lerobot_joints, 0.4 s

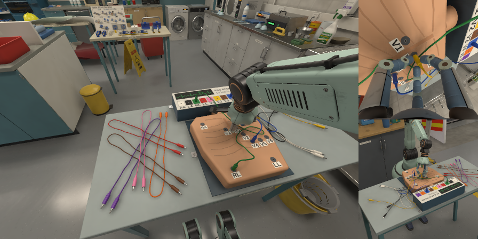R joints 6 -16 122 -25 45 63, 379 -117 96, 28 -35 -89, 53 -72 45, 18, tips 0 -20 147, 15 5 147, -15 5 146. Torso joints 86. Base. Head -13 46. Camera 79 192 484, 68 -16 -72, -22 -97 0
{"j1.pos": 6.1, "j2.pos": -15.9, "j3.pos": 122.0, "j4.pos": -25.2, "j5.pos": 44.5, "j6.pos": 62.9, "grip.pos": 13, "thumb_x.pos": 0.0, "thumb_y.pos": -20.5, "thumb_z.pos": 146.8, "index_x.pos": 14.8, "index_y.pos": 4.6, "index_z.pos": 146.6, "middle_x.pos": -14.7, "middle_y.pos": 4.7, "middle_z.pos": 146.5, "t1.pos": 86.5, "forward.pos": 0.0, "left.pos": 0.0, "turn_left.pos": 0.0, "pan.pos": -12.9, "tilt.pos": 45.8}

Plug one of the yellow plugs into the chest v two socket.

{"j1.pos": 15.5, "j2.pos": -9.3, "j3.pos": 109.8, "j4.pos": -2.2, "j5.pos": 59.0, "j6.pos": 38.6, "grip.pos": 17, "thumb_x.pos": 0.0, "thumb_y.pos": -20.9, "thumb_z.pos": 146.8, "index_x.pos": 17.7, "index_y.pos": 9.0, "index_z.pos": 146.5, "middle_x.pos": -17.2, "middle_y.pos": 8.7, "middle_z.pos": 146.4, "t1.pos": 86.5, "forward.pos": 0.0, "left.pos": 0.0, "turn_left.pos": 0.0, "pan.pos": -12.8, "tilt.pos": 45.8}
